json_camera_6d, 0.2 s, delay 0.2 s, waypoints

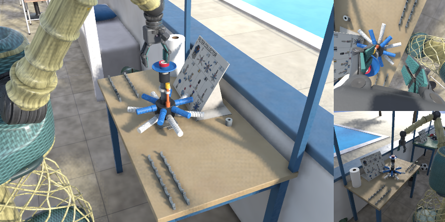R -47 -210 1316, 2 82 57, -93 23 -30, 80. Base. Camera 1775, -2 -82 -57
{"arm": {"position": [-0.047, -0.210, 1.316], "rotation": [0.374, 0.522, -0.767, -0.927, 0.228, -0.296], "gripper": 0.080}, "base": [0.000, 0.000, 0.000]}

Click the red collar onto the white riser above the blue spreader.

{"done": true}
